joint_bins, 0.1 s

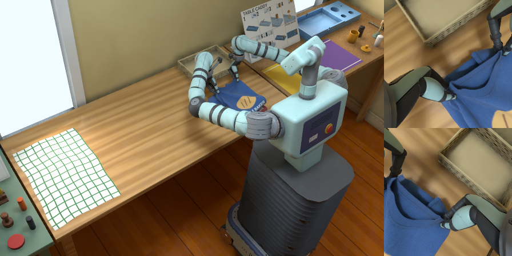R joints 76 31 -44 72 121 -130 103, 535 -72 85, -69 17 -70, 71 0 -70, 0, tips 10 31 105, 15 41 105, 3 41 106. L joints 77 34 -47 73 128 -126 107, 520 69 84, -74 -25 -63, -64 -3 77, 0, tips 12 -31 106, 15 -41 105, 5 -40 106. Torso joints 189. Base. Camera -607 1173 1491, 52 -44 -73, -60 -80 6

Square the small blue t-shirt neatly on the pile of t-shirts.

128 128 128 128 128 128 128 2 128 128 128 128 128 128 128 128 128 129 127 128 126 128 128 127 0 128 128 128 128 128 128 128 128 128 128 128 128 128
